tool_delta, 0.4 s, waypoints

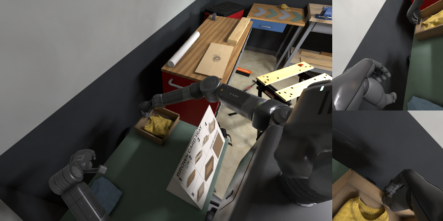R -167 832 664, -8 100 4, -87 -9 48, 0, tips 15 38 124, 21 52 126, 4 53 125, -13 55 121, -28 52 110. L -355 700 282, -11 99 8, 20 10 -98, 39, tips 15 -20 124, 21 -74 126, 4 -74 125, -12 -75 122, -27 -77 109. Base. Camera 1689, -2 76 65, 100 2 0

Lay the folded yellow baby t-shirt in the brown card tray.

R509506501501500499500t501511496i500494497m500498499r500500500l502498499 L500500500500501500501t500500500i500500500m500500500 B500500500
